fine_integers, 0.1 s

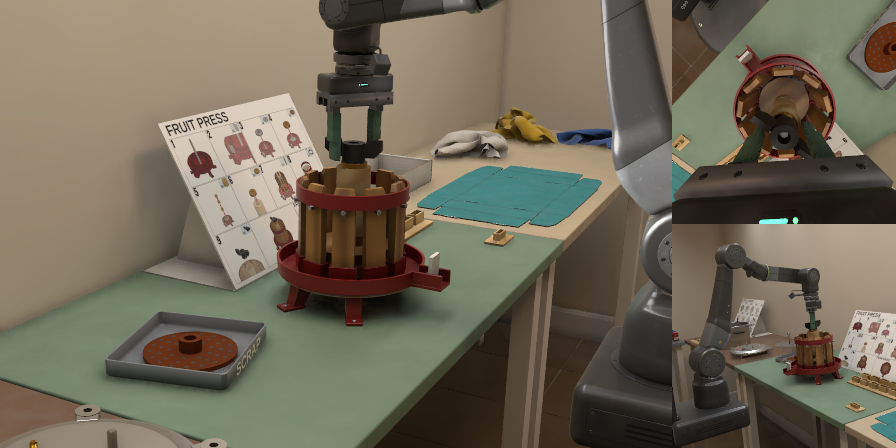R 569 -16 243, 0 0 -100, 57 82 0, 56. Base. Camera -51 1274 542, 43 -86 -28, -89 -45 2
56916,-1554,24277,-9453,-29947,0,5571,0,0,0

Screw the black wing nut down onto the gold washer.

56900,-1546,24381,-9354,-29968,3,5571,-1,2,1
